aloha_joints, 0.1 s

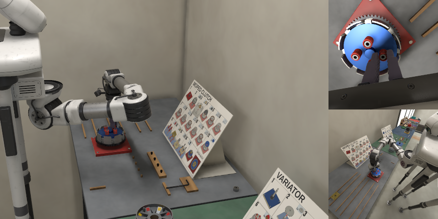R joints 37 100 -83 135 -78 88 -48, 524 176 100, -1 -1 -100, 55 83 -1, 16. Torso joints 644. Base. Camera 229 -1472 903, 28 87 -40, 95 -30 3
[0.640, 1.744, -1.455, 2.354, -1.357, 1.538, -0.836, 0.14, 0.644, 0.000, 0.000, 0.000]

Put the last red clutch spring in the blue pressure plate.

[0.639, 1.742, -1.461, 2.354, -1.362, 1.536, -0.836, 0.11, 0.644, 0.000, 0.000, 0.000]
